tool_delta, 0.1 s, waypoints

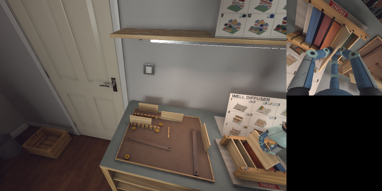R 581 528 284, 3 100 7, -99 2 12, 2, tips 0 -13 147, 6 4 145, -5 4 145. Base. Camera 1574, 0 60 80, 100 0 0

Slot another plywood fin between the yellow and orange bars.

R501500507506498500499t500508495i492494495m509493494 B500500500
